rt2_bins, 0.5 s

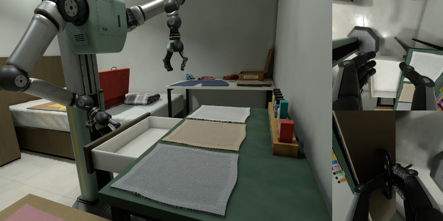R 246 -182 768, 76 1 -65, -65 -2 -76, 0, tips 0 -4 141, 23 2 146, 0 6 148, -23 2 145. L 404 173 1054, 0 0 -100, 100 1 0, 54, tips 0 37 145, 23 -35 146, 0 -35 147, -23 -35 146. Base. Camera 839 -923 1121, -41 88 -25, 91 41 -5

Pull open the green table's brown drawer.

0 129 128 127 128 128 128 255 128 120 131 128 132 130 128 138 133 128 131 130 128 128 128 128 128 128 145 128 128 128 128 128 128 128 128 128 128 128 128 128 128 128
